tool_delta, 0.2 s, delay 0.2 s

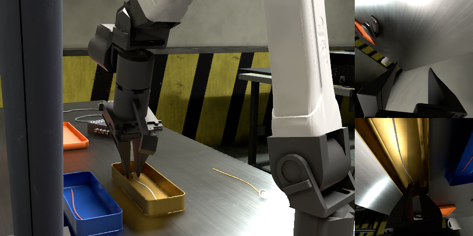R -74 230 684, -15 94 32, -91 0 -42, 16. L -485 139 434, -18 68 71, -71 41 -57, 75. Camera 247, 0 20 98, 100 -1 0

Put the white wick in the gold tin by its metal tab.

R499500499500500500513 L500500500
